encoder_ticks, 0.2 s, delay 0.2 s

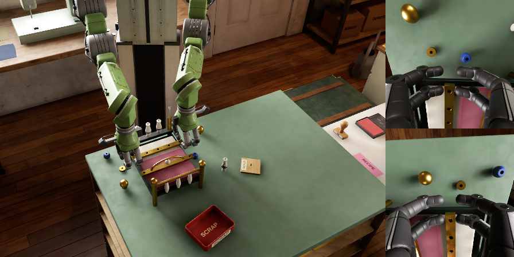R joints -18 7 40 46 142 115 -45, 536 -46 64, 0 1 -100, -90 -43 -1, 17, tips 18 -16 131, 18 17 131, -18 17 131, -18 -18 130. L joints -8 -29 70 52 38 -115 -109, 443 149 64, 0 0 -100, 90 43 0, 19, tips 18 17 131, 18 -18 131, -18 -17 131, -18 17 131. Torso joints 838. Base. Camera 1485 97 1117, -72 5 -69, 4 100 3
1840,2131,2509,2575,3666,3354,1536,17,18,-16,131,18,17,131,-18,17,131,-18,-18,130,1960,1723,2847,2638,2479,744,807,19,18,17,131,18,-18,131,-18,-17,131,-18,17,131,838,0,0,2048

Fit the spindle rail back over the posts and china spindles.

1840,2134,2500,2574,3672,3343,1542,14,18,-19,129,18,10,129,-18,11,128,-18,-11,129,1960,1725,2839,2637,2473,754,802,16,18,20,129,18,-11,128,-18,-11,128,-18,10,128,838,0,0,2048
